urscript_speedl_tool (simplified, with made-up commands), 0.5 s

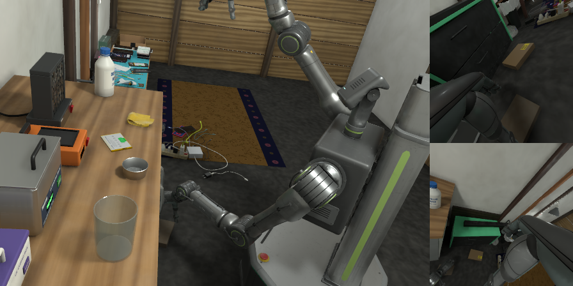R 54 269 1466, 0 100 0, -87 0 50, 114, tips 18 -13 147, 25 124 148, 5 125 149, -15 125 145, -33 123 122. L -32 1225 1389, 0 100 0, 79 0 -61, 114, tips 18 13 147, 25 -125 148, 5 -125 149, -15 -125 145, -33 -123 122. Camera 1365, 8 50 86, 99 -17 0

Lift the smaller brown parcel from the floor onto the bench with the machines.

right: speedl(in_tool([0.000, 0.000, 0.000, 0.00, 0.00, 0.00]), a=5)
right: rq_move(0)
right: set_thumb([0.000, 0.000, 0.000])
right: set_index([0.000, 0.000, 0.000])
right: set_middle([0.000, 0.000, 0.000])
right: set_ring([0.000, 0.000, 0.000])
right: set_little([0.000, 0.000, 0.000])
left: speedl(in_tool([-0.024, 0.004, 0.068, 0.05, 0.16, -0.54]), a=5)
left: rq_move(0)
left: set_thumb([0.000, 0.000, 0.000])
left: set_index([0.000, 0.000, 0.000])
left: set_middle([0.000, 0.000, 0.000])
left: set_ring([0.000, 0.000, 0.000])
left: set_little([0.000, 0.000, 0.000])
